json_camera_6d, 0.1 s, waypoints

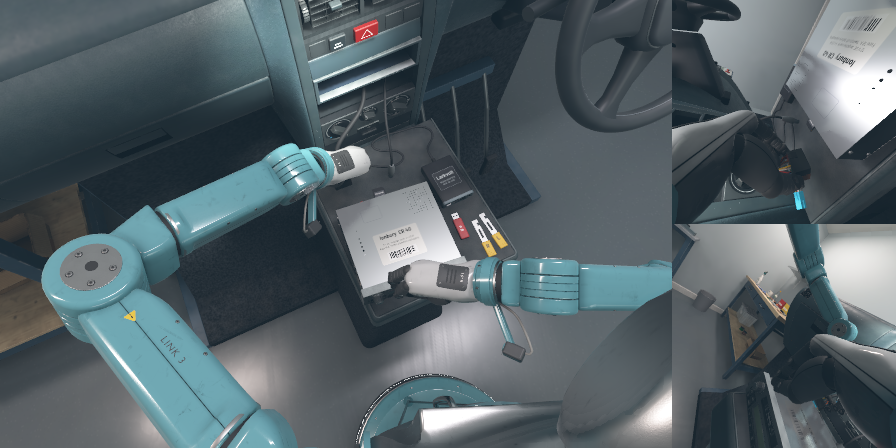R 106 107 713, -33 26 91, -91 -34 -23, 0, tips 14 46 122, 21 50 125, 7 49 125. L 15 -95 843, -9 3 100, -90 43 -10, 19, tips 14 -18 125, 16 -60 127, 5 -45 101. Base. Camera 804, -7 -37 -93
{"right": {"position": [0.106, 0.107, 0.713], "rotation": [-0.248, 0.904, -0.349, -0.912, -0.340, -0.232], "gripper": 0.000, "thumb": [0.014, 0.046, 0.122], "index": [0.021, 0.050, 0.125], "middle": [0.007, 0.049, 0.125]}, "left": {"position": [0.015, -0.095, 0.843], "rotation": [0.429, 0.903, 0.010, -0.898, 0.428, -0.099], "gripper": 0.019, "thumb": [0.014, -0.018, 0.125], "index": [0.016, -0.060, 0.127], "middle": [0.005, -0.045, 0.101]}, "base": [0.000, 0.000, 0.000]}

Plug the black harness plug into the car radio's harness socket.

{"right": {"position": [0.106, 0.107, 0.713], "rotation": [-0.251, 0.902, -0.350, -0.911, -0.343, -0.230], "gripper": 0.000, "thumb": [0.019, 0.072, 0.109], "index": [0.019, 0.029, 0.115], "middle": [0.005, 0.040, 0.119]}, "left": {"position": [0.014, -0.095, 0.844], "rotation": [0.428, 0.904, 0.008, -0.899, 0.427, -0.099], "gripper": 0.004, "thumb": [0.018, -0.056, 0.112], "index": [0.023, -0.025, 0.109], "middle": [0.005, -0.047, 0.106]}, "base": [0.000, 0.000, 0.000]}
